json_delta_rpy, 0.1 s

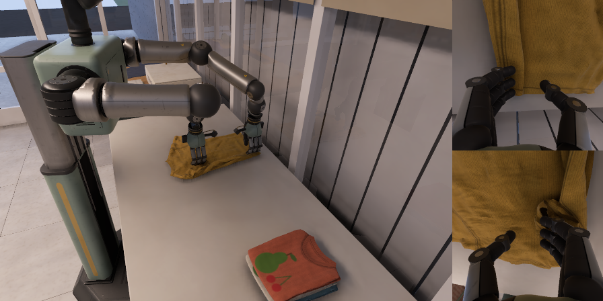R 380 85 38, -5 16 -99, 32 -93 -17, 42, tips 0 -30 145, 23 29 146, 0 29 147, -23 29 146. L 635 157 33, -6 13 -99, -33 93 14, 42, tips 0 31 145, 23 -29 146, 0 -29 146, -23 -29 146. Base. Camera 422 -955 754, 8 83 -55, 100 -9 1

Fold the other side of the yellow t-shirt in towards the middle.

{"right": {"position": {"x": 0.0, "y": 2.2, "z": -0.8}, "grip": 0.34}, "left": {"position": {"x": -0.6, "y": 0.4, "z": 2.0}}}
